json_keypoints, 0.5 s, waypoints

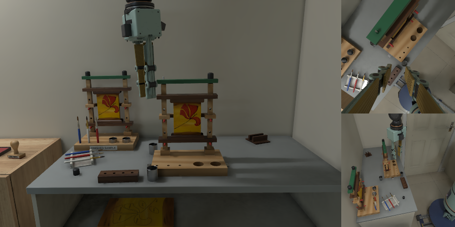R 680 159 293, 3 -4 -100, -32 -95 3, 41. Base. Camera 133 -440 402, 72 65 -23, 67 -74 -2
{"arm": {"points": [676.5, 163.3, 413.3, 689.6, 187.6, 292.6, 670.0, 129.8, 294.3]}, "base": [0.0, 0.0, 0.000]}

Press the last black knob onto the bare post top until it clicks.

{"arm": {"points": [578.3, 263.5, 283.2, 579.9, 294.2, 162.9, 579.4, 230.2, 163.6]}}
